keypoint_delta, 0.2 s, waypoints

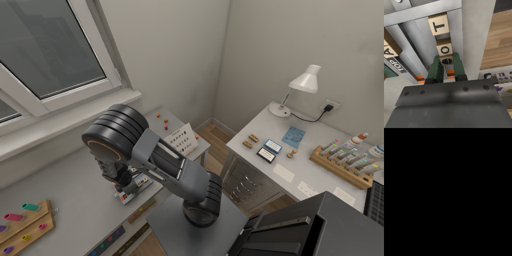R -301 706 214, 5 100 -3, 68 -6 -73, 23. Base. Camera 742, 0 75 66, 100 0 0

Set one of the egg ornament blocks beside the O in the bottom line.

R508504495492497508486503514 B500500500
